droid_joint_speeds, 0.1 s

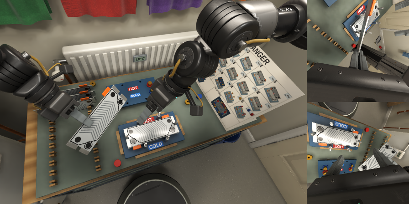R joints 89 23 -92 116 -63 1 -26, 431 -25 228, -7 43 -90, -46 79 41, 88. L joints 91 36 -102 97 -64 34 105, 459 163 214, -39 -46 -80, -63 -50 60, 3. Torso joints 817. Base. Camera 267 73 638, 42 -25 -87, -32 -94 12

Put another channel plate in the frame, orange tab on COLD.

[-0.06, 0.18, 0.16, 0.13, 0.10, -0.11, 0.57, 0.20, -0.30, 0.16, 0.38, 0.37, 0.32, -0.27, 0.88, 1.00, 0.000, 0.000, 0.000, 0.00]
